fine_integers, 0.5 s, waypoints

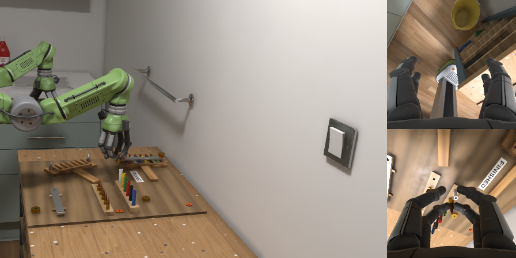R 601 -160 125, -1 0 -100, 87 50 -1, 20, tips 18 -18 146, 18 18 147, -18 9 144, -18 -10 144. L 423 440 125, 0 0 -100, 68 -73 0, 126, tips 18 74 147, 18 -74 147, -18 -74 147, -18 74 147. Base. Camera 226 -1740 701, 37 89 -27, 93 -36 9
60052,-15986,12460,-15659,-27136,75,1961,1849,-1764,14647,1842,1797,14688,-1842,948,14355,-1842,-973,14364,42299,44009,12457,29224,11526,-16,12610,1842,7401,14657,1842,-7407,14654,-1842,-7407,14654,-1842,7408,14653,0,0,0

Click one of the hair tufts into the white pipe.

61245,-16018,12393,-15704,-27202,-26,2034,1851,-1829,14694,1842,1806,14684,-1842,-1038,13270,-1842,1001,13302,42152,44007,12520,29215,11529,-6,12610,1842,7401,14657,1842,-7408,14653,-1842,-7408,14653,-1842,7409,14653,7,-6,0
